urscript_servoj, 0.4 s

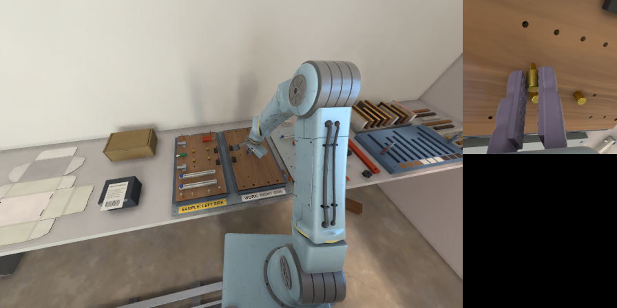R joints -4 34 7 114 12 25 33, 548 119 63, 17 22 -96, 69 67 27, 11. Torso joints 487. Base. Head 2 49. Camera 18 187 655, 65 2 -76, 3 -100 0
servoj([-0.0730, 0.5857, 0.1267, 1.9942, 0.2150, 0.4312, 0.5718])
rq_move(215)
set_torso([0.487])
set_base([0.000, 0.000, 0.0000])
set_head([0.0264, 0.8626])

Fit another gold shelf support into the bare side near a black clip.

servoj([-0.5180, 0.6367, -0.2124, 1.9386, -0.2320, 0.4166, 1.0014])
rq_move(255)
set_base([0.000, 0.000, 0.0001])
set_head([0.0247, 0.8619])
